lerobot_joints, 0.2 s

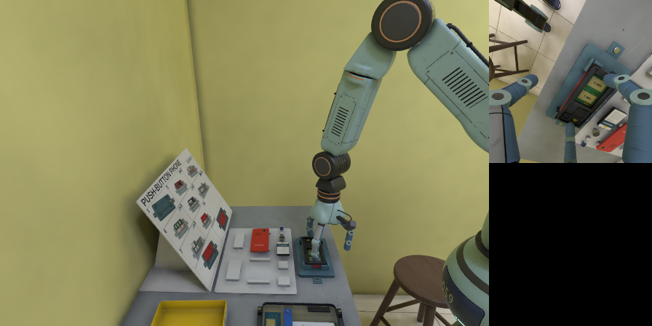R joints 28 28 128 18 15 -46, 318 -182 43, 4 0 -100, 100 0 4, 111, tips 0 -63 147, 55 31 145, -55 31 145. Torso joints 268. Base. Camera 449 570 573, 11 -93 -34, -99 -9 -6
{"j1.pos": 28.1, "j2.pos": 28.5, "j3.pos": 127.8, "j4.pos": 18.3, "j5.pos": 15.3, "j6.pos": -45.7, "grip.pos": 78, "thumb_x.pos": 0.0, "thumb_y.pos": -63.2, "thumb_z.pos": 146.7, "index_x.pos": 55.5, "index_y.pos": 30.9, "index_z.pos": 145.0, "middle_x.pos": -55.2, "middle_y.pos": 31.2, "middle_z.pos": 145.4, "t1.pos": 267.9, "forward.pos": 0.0, "left.pos": 0.0, "turn_left.pos": 0.0}

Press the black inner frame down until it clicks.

{"j1.pos": 27.4, "j2.pos": 31.2, "j3.pos": 125.9, "j4.pos": 13.2, "j5.pos": 16.2, "j6.pos": -40.0, "grip.pos": 78, "thumb_x.pos": 0.0, "thumb_y.pos": -63.1, "thumb_z.pos": 146.7, "index_x.pos": 55.3, "index_y.pos": 32.1, "index_z.pos": 147.0, "middle_x.pos": -54.5, "middle_y.pos": 32.3, "middle_z.pos": 147.4, "t1.pos": 267.1, "forward.pos": 0.1, "left.pos": 0.0, "turn_left.pos": 0.0}
